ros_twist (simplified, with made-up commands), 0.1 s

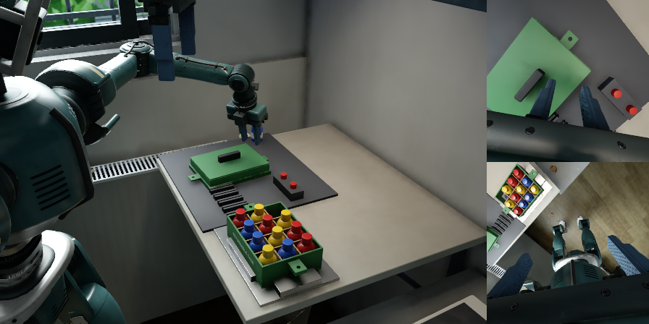R 351 -25 1410, 0 0 -100, 0 -100 0, 110. L 386 562 992, 10 21 -97, 90 -43 0, 36. Base. Camera 529 -637 1597, -12 86 -49, 99 13 -1

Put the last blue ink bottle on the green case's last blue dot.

right_twist: {linear: {x: 0.000, y: 0.000, z: 0.000}, angular: {x: 0.00, y: 0.00, z: 0.00}}
right_gripper: {position: 0.110}
left_twist: {linear: {x: -0.013, y: 0.226, z: -0.008}, angular: {x: 0.16, y: -0.09, z: -0.03}}
left_gripper: {position: 0.036}
cmd_vel: {linear: {x: 0.000, y: 0.000}, angular: {z: 0.00}}
